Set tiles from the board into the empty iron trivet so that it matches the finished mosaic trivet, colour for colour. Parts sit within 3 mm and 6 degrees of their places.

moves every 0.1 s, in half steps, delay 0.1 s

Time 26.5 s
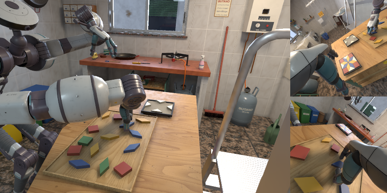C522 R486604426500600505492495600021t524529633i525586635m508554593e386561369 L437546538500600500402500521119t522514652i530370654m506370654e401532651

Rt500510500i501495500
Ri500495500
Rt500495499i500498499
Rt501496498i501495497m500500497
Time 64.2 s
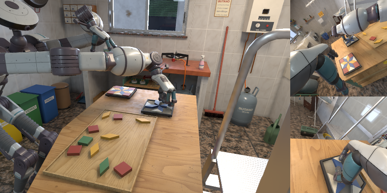C522 R534601476504600496550495413015t525533633i526582635m509555582e422539439 L437546538500600500402500521119t522514652i530370654m506370654e401532651

R499492498t499497500i499503500m500500507
R493478492i499503500m500499506
R479468475m500499505
R461468452t500499500e484470425
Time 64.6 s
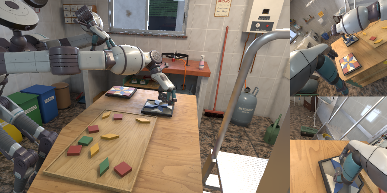C522 R533598475504600496550494414019t524531633i525585635m509555591e421538438 L438547538500600500402500521119t522514652i530370654m506370654e401533651

R448476431e476470403
R437486420501502502500e466474391
R432494417e462482391
R432498417501502502500e459488396
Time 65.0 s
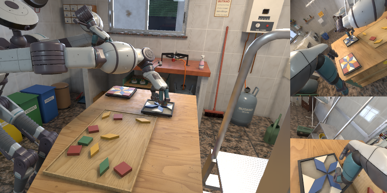C522 R521594461504600496549494413019t524530633i525586635m509554593e416532419 L437546537500600500402500521119t522514652i530370654m506370654e401532651

R432502417e454490399
R432500415501504504500e453488408
R432500415e449494411
R432502415499502504500e446496413
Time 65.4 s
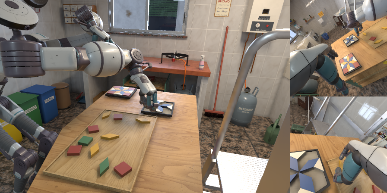C522 R507594444504600496548494412019t524530633i525586635m509554593e406529397 L437547538500600500402500521119t522514652i530370654m506370654e401532651

R434500415499502503500e441496416
R432500415e437496420
R430502416501504502500e434498423
R432500417e431500426
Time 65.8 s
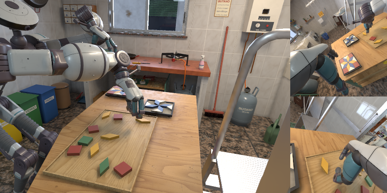C522 R494594428504600495547494412019t524530633i525586635m509554593e393529379 L437546538500600500402500521119t522514652i530370654m506370654e401533651

R435502418499502504500e430504430
R439506423499502504500e433506438
R444512432e438506447
R455518446e448506458
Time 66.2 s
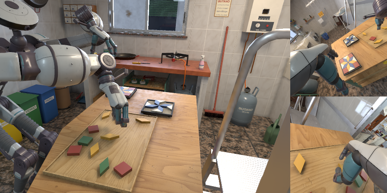C522 R478595410503600495545495411019t524530633i525586635m509554593e378529364 L437547538500600500402500521119t522514652i530370654m506370654e401532651

R470520461500502500500e465512472
R483524480e482512485
R493520492
hold
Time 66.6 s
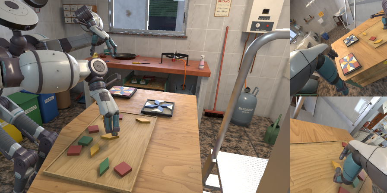C522 R472599403503600495545495411019t524530633i525586635m509554593e369532358 L437546538500600500402500521119t522514652i530370654m506370654e401532651

hold
hold
R499508498
R499516498501500502500
R499518498
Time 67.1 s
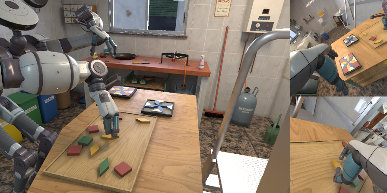C522 R472600403503600495545495411019t524530633i525586635m509554593e369532357 L437546538500600500402500521119t522514652i530370654m506370654e401532651

R500516500t500501500i500499500
R500512500i500498499
R500508500t501504499i501496498m500500497
Rt500501500i500499500m499500500
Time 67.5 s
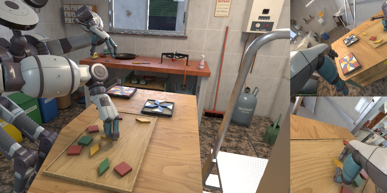C522 R472604403502600496545495411019t524531633i525585635m509554593e370534357 L437546538500600500402500521119t522514652i530370654m506370654e401532651

Rt500502500i500498500m500500499
Rt500500501i500500501m500500502
Rt500503500i500496500
Rt500504500i501496501
Rt500504500i501496500
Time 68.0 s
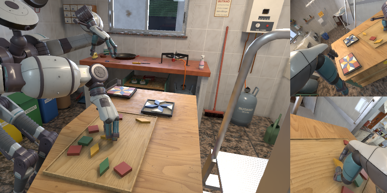C522 R472604402502600496545495411013t524534633i526581635m508554593e370534357 L437546538500600500402500521119t522514652i530370654m506370654e401532651

Rt500503500i501496500
Rt500499499i500498499
Rt500502498i500495498m500500497
Rt501506497i501493496m500499496
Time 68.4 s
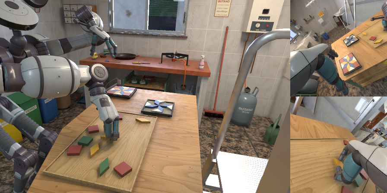C522 R472604402502600496545495411011t524535633i526579635m508554593e370534357 L437546538500600500402500521119t522514652i530370654m506370654e401532651

Rt501508497i501493497
Rt501509497i502492497m500500496
Rm500500496
Rm500500496
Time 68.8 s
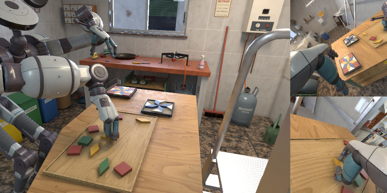C522 R472604403502600496545495411011t524535633i527579635m508554588e370534357 L437546538500600500402500521119t522514652i530370654m506370654e401532651

Rm500500496
R500498500
R500482500m500500496
R501464504
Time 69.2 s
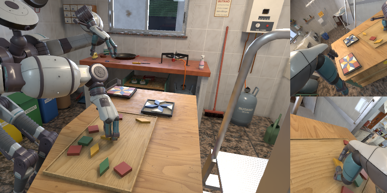C522 R472604402502600496545495411011t524535633i527579636m509554583e370534357 L437546538500600500402500521119t522514652i530370654m506370654e401532651

R514450523500498500500m500501497e513474515
R532448544500492500500e530472528
R547460566498484501500e545474540
R556480578498476501500m500501499e551484544
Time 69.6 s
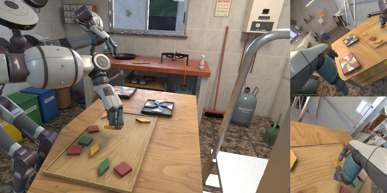C522 R476594409502600496548495412011t524535633i527579636m509555580e373530360 L437546538500600500402500521119t522514652i530370654m506370654e401532651

R560490585500472500500e551490546
R560496585502468499500e549498545
R560500585501468497500e546504544
R560500585501468497500e544504544
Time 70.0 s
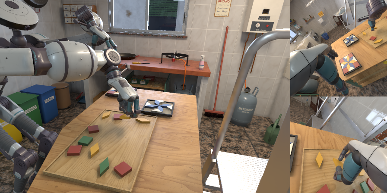C522 R489592426502600496566496425011t524535633i527579636m508556579e384527370 L437547538500600500402500521119t522514652i530370654m506370654e401532651

R561502587501466497500e543502547
R561500587501466497500
R560502585501468497500
R559500584501468497500e540506550
